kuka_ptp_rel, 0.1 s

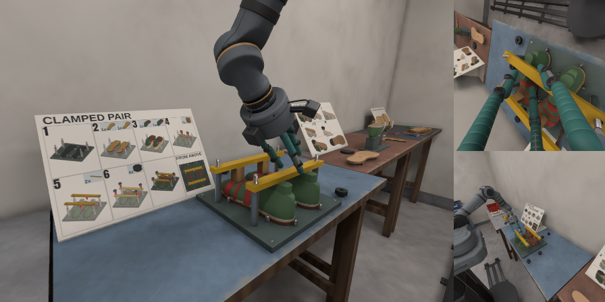R joints -89 68 58 94 -66 65 -23, 450 105 147, 2 -65 -76, -89 33 -31, 53. Torso joints 837. Base. Camera 147 557 311, 76 -60 -26, -62 -79 0

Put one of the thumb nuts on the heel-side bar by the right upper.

PTP_REL {A1 -1.20, A2 4.60, A3 -3.51, A4 2.50, A5 1.37, A6 -3.07, A7 3.58}
